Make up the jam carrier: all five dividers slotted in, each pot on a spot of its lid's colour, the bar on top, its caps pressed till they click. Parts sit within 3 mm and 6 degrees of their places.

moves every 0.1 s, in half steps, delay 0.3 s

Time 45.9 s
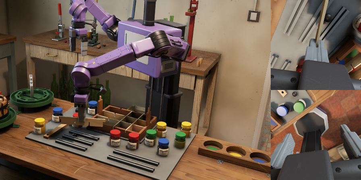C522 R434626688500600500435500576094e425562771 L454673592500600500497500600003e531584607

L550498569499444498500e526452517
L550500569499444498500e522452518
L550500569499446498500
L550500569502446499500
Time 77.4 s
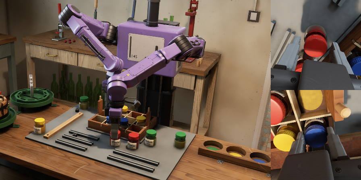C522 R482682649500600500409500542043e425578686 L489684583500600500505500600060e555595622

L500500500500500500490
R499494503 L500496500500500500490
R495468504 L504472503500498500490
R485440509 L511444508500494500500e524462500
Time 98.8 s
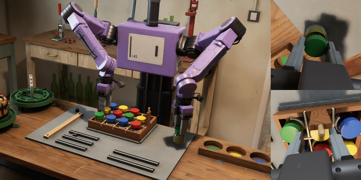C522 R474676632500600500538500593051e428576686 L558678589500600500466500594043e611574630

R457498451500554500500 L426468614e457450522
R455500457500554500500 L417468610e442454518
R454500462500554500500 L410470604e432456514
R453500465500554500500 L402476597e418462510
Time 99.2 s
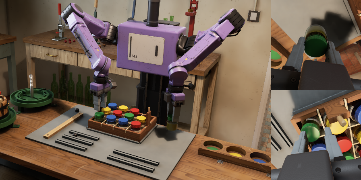C522 R468674624500600500561500579035e428576685 L550671605500600500466500594043e610566636

R451500470500552500500 L396482589e408470506
R451500475500552500500 L402500574e404482498
R449500480498554501500 L417516559e411494493
R447500485498554501500 L443520538
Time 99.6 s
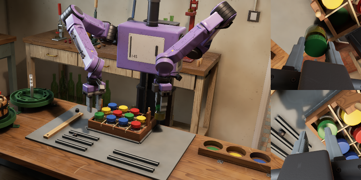C522 R460674617500600501583500556035e428579683 L535667622500600500466501594043e597558638

R446498488498554501500
R446498494500554500500
R445498499500554500500
R443498505500554500500
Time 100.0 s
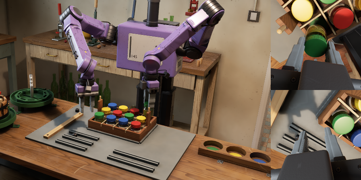C522 R452674615500600500595500531035e426580684 L525669629500600500466500594043e585557638

R442498507500554500500
R440500513500554500500
R438500518500554500500
R436500523500554500500e480490527
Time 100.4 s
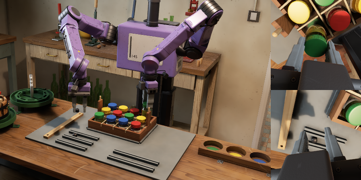C522 R445674615500600500600500507035e424580686 L524669629500600500466500594043e585557637

R438500527500552500500
R440500528501548502500
R448500526501540502500
R465500519500528500500
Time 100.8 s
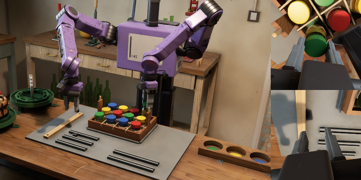C522 R434674618500600500597500475035e420579691 L524669629500600500466500594043e585557637

R480498509500516500500
R493498503
hold
hold
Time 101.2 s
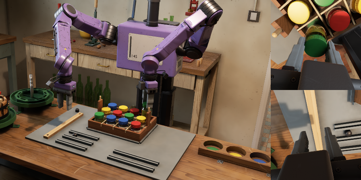C522 R428674621500600500591500459035e418578693 L524669629500600500466500594043e585557637

R501528502
R501554502
R501580502
R500588500 L500502500
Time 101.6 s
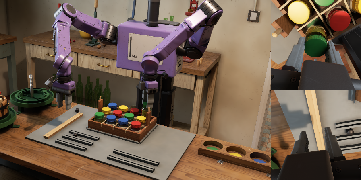C522 R428674621500600500590500457035e418579694 L524669629500600500466500594043e585557637

R500592500 L500522500
R500588500 L500544500
R500570500 L500562500
R500548500 L500566500
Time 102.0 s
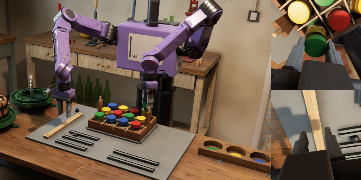C522 R428687621500600500590500457035e417585690 L524670629500600500466500594043e584557637

R500526500 L500554500
L503538501e478518486
R501504502
hold
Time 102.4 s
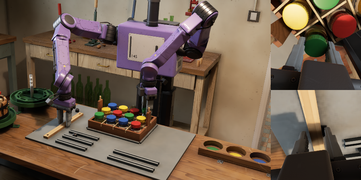C522 R428695621500600500591500458035e417590688 L524678629500600500466500594043e579559635

hold
R500500500500500500465 L500502500500500500510
L500502500500500500508
hold
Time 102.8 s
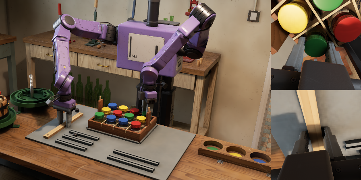C522 R428696621500600500591500458035e417591687 L524682629500600500466500594043e577561633

hold
R501494502500502500500 L500496500
R504466505500504500500 L502470499
R512434512500510500500 L505440496
R532404527500522500500 L517408485
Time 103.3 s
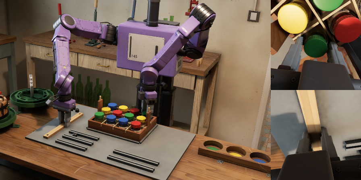C522 R428696621500600500591500457023e417591687 L524682629500600500466500594051e577562633

R553388543500536500500e508412545 L533392471e599472533
R570384551500546500500 L554398450e616484530
R578384554502552499500 L574414432e618498526
R583390550502554499500 L587430417e615510524
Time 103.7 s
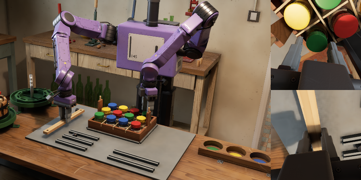C522 R429689622500600500589500454023e417586690 L525676628500600500466500594051e582559635

R583396545502554499500 L593440410499500498540e608518522
R582412539502556499500 L596446409499500498540
R582430534502556499500 L598448408499500498535
R583454527502556499500 L599448405
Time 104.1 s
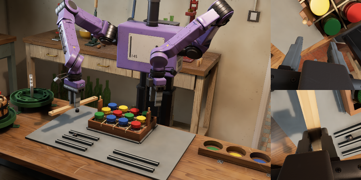C522 R440672630500600499574499433023e419572698 L534661620499600500466500594051e599557640

R584474520502556499500 L601448404
R583488512502554499500 L601450404e559528517
R585496507502554499500 L599450405e550528512
R584498500500554500500 L590456414
